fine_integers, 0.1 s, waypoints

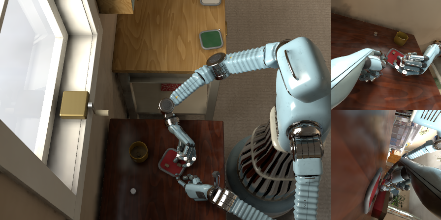R 495 149 793, 43 79 -44, -88 47 -2, 6, tips 18 67 127, 17 109 128, 7 70 81, -9 63 71, -21 61 62. L 436 208 809, -21 -79 -58, -89 -9 46, 0, tips 34 -119 85, 32 -167 127, 6 -63 69, -9 -58 63, -21 -58 57. Camera 495 673 2424, 4 -43 -90, -100 -4 -3
49537,14869,79324,-10882,17833,6584,609,1788,6701,12714,1655,10929,12778,706,6991,8106,-906,6283,7137,-2051,6063,6236,43580,20845,80917,17996,-12904,4014,0,3429,-11915,8535,3169,-16671,12677,564,-6268,6901,-895,-5782,6267,-2107,-5804,5673

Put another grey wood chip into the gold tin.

49565,14899,78252,-10809,17912,6499,0,1587,7237,12713,1653,10484,12778,674,6917,8088,-918,6283,7090,-1991,6072,6250,43547,20908,80606,18143,-12747,3986,0,3457,-11950,8520,2969,-16772,12777,562,-6269,6890,-917,-5777,6297,-2053,-5804,5653
